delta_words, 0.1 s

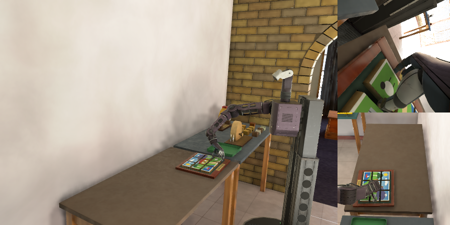R 380 735 1856, -22 92 -33, 87 3 -50, 41, tips 13 2 104, 13 74 105, 5 38 53, -8 36 47, -18 35 43. Base. Camera 767, 1 21 98, 100 -3 0

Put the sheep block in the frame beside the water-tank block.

R right 1 up 8 away 3 tipaway 0 open 2t500499500i500499500m500500500r500500500l500500500 B500500500
